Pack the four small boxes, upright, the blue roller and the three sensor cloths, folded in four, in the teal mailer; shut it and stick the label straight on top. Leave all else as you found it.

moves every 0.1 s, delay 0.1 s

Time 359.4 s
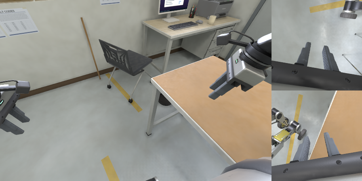C546 R564570316478597512546500589036e628530261 L412586294500600500519500402030e376522232 E483546

R501500500 L501500502500501500500 B498500508
B496500502
B488500499
B475500499
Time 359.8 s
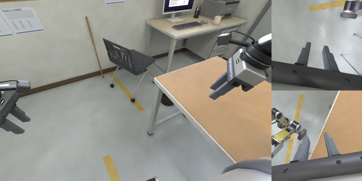C546 R564570316478597512546500589036e628530260 L412586294500600500518500402030e375522233 E483546

B463500500
B453500500
B446500500
B441500499
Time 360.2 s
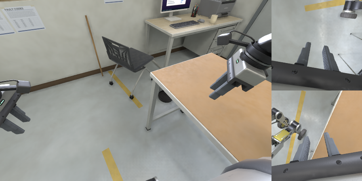C546 R564570316478597512546500589036e627530263 L412586294500600500518500402030e375522235 E483546

B438500499
R500500500 B437500500
B438500500
B443500499
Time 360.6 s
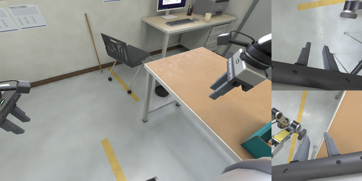C546 R564570316478597512546500589036e628530260 L412586294500600500518500402030e375522233 E483546

L500500500 B450500499
B458500500
B468500500
B480500500
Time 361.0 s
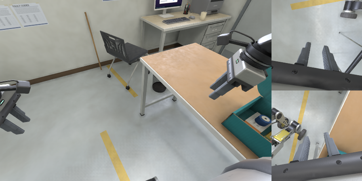C546 R564570316478597512546500589036e627530262 L412586294500600501518501402030e375522234 E483546

B492500499
B499500496
B501500491
B501500483
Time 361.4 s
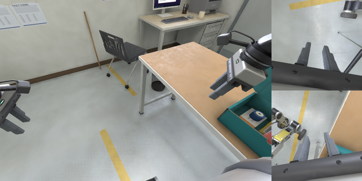C546 R564570316478597512546500589036e628530260 L412586294500600500518500402030e376522232 E483546

B501500475
R501500500 B501500468
B502500461
L501500500 B502500455
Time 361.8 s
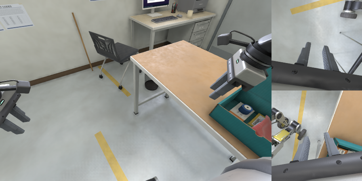C546 R564570316478597512546500589036e627530262 L412586294500600500518500402030e375522230 E483546

L501500501 B502500449
B503500443
B503500437
B503500433
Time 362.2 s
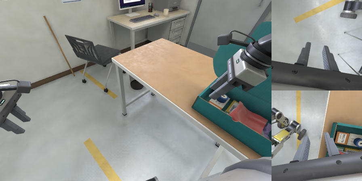C546 R564570316478597512546500589036e627530263 L413586294500600500518500402030e375522229 E483546

R501500499e501503500 B504499429
R501500499500501500500e501503500 L500500500 B504499426
Re501501500 B504500423
B504500420
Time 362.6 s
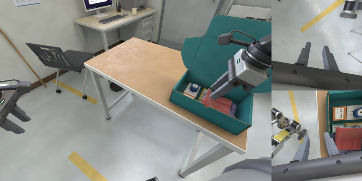C546 R565570316478597512547500588036e627530263 L413586294500600500518500402030e375522229 E483546

B504500419
B504500418
B504500418
L500500500 B504499419
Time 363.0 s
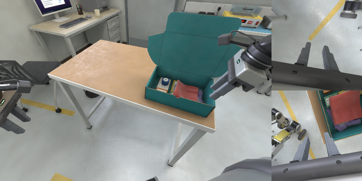C546 R565570316478597512547500588036e627530263 L413586294500600500518500402030e375522228 E483546

B504499421
B504500422
B504500425
B504500428
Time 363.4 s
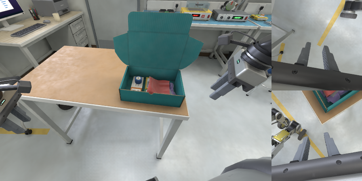C546 R565570316478597512547500588036e627530263 L413586294500600500518500402030e375522229 E483546

B504500432
B503500436
B503500442
B502500447
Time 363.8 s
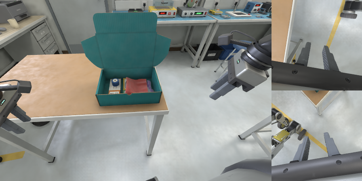C546 R565570316478597512547500588036e628530260 L413586294500600500518500402030e376522233 E483546

B502500453
R499500500 B502500460
L500500499 B502500467
B502500473
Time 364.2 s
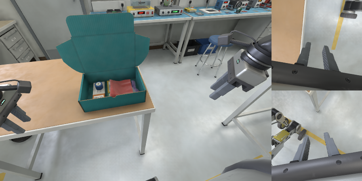C546 R564570316478597512547500588036e627530261 L413586294500600500518500402030e375522231 E483546

B501500480
R500500501 L499500500 B500500488
R499500501500499500500 B501500495
B510500500
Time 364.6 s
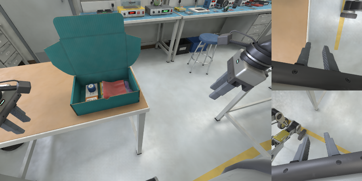C546 R564570316478597512547500588036e628530260 L412586294500600500518500402030e375522232 E483546

L500500500 B525500501
B539500500
B545500499
B542500500
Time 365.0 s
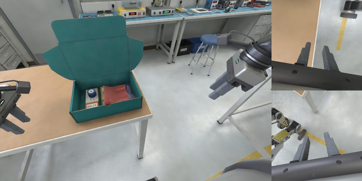C546 R564570316477597512546500589036e628530261 L412586294500600501518501402030e375522233 E483546

B530500500
B513500500
hold
hold
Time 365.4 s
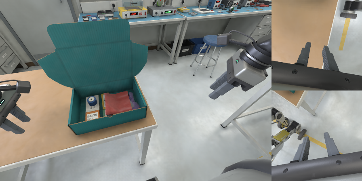C546 R564570316478597512546500589036e628530260 L412586294500600500518500402030e376522232 E483546

hold
hold
hold
hold
E507497
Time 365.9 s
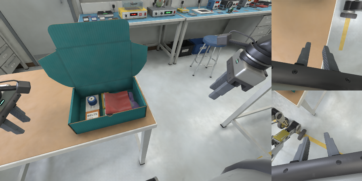C546 R564570316478597512546500589036e628530261 L412586294500600500518500402030e375522232 E483546

E527491
E552483
E566478
E558480
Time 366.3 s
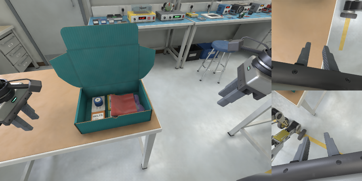C544 R572570309479597514555500584036e630531248 L419587302500600500509500400030e376522244 E488544

hold
hold
hold
hold
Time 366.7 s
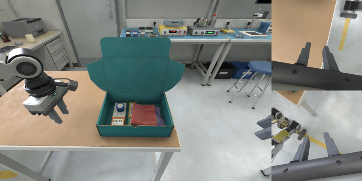C540 R586572294482597518570500572036e631532222 L434588316500600500489500401030e381524267 E499540

hold
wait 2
R497499509501497502500 L500496505500500497500
R494497519502494504500 L499492511500499494500
R491495530504491507500 L498489518499498490500
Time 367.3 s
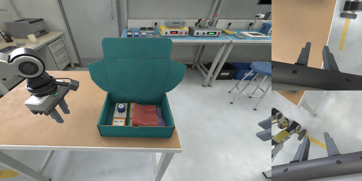C540 R586572294481596518569500572036e631532223 L435588317502600500488501401030e381524268 E500540

R489494537505489509500 L498486522499498487503
R487493540505488509500 L499483524499498486500
R487493541506488509500 L499483524499498486500
R488493540506488509500 L498484524499498486500
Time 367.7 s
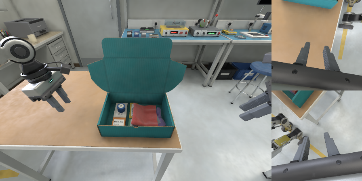C540 R581569309466592520556503583036e632532235 L434581326520598499491501400033e381524268 E500540

R488492540506488509500 L498483524499498486500
R487492540506488509500 L498483524499497486500
R488493539505488509500 L498483524499497486503
R488493539505488509500 L498482524499498486500
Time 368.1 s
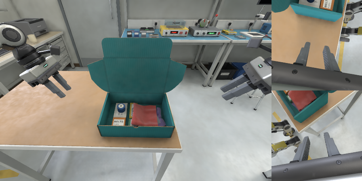C540 R576566325452586519541503591036e629532251 L434575336538593499494501400033e383525271 E500540

R488493539505488509500e486499537 L499483524499498487500e510499514
R486494535504489509500 L507486524499499487500e513499517
R484496530503491508500 L515490524500499488500
R483498528502491507500 L518492524500499489500
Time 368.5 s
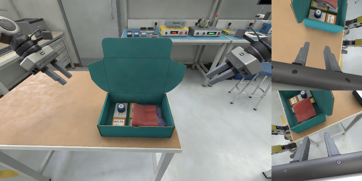C540 R570563344436575513521501598036e623532268 L434567348559581498498500400036e388525278 E500540

R483498527502491507500 L519491525500500489500
R484498527501491507500 L519492525500500489500
R484498526501492506500 L519494523500500489500
R483504517501495504500 L518500515500500492500
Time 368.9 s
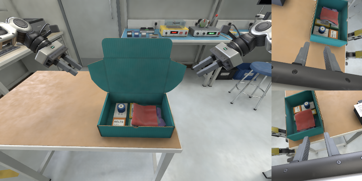C540 R563562356426568504507501600036e612534283 L442563359572570498498500400036e397528288 E500540

R483510508501498502500 L517507507
R484512503 L516511502
R484513501 L517514500
R484514500 L516514499e499504500
